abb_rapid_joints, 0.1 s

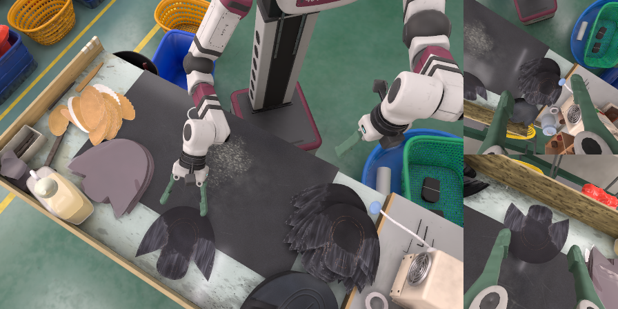R joints 6 33 94 3 -58 -139, 498 -500 105, 65 -39 -65, -51 -86 0, 100. L joints 90 -5 32 -162 115 -149, 524 -63 315, 0 0 -100, 0 100 0, 100. Torso joints 751. Camera 737 -430 993, -36 10 -93, 25 97 0
T_ROB_R: MoveAbsJ [5.5,33.1,93.6,2.8,-58.1,-138.7], vmax, fine, tool0;
T_ROB_R: g_MoveTo 100.0;
T_ROB_L: MoveAbsJ [90.0,-5.2,32.4,-162.4,114.6,-149.2], vmax, fine, tool0;
T_ROB_L: g_MoveTo 100.0;
Set_torso [750.9];

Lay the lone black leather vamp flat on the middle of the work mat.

T_ROB_R: MoveAbsJ [5.6,34.1,95.3,3.6,-59.9,-138.5], vmax, fine, tool0;
T_ROB_L: MoveAbsJ [91.3,-4.8,32.0,-161.8,115.3,-149.0], vmax, fine, tool0;
Set_torso [733.5];
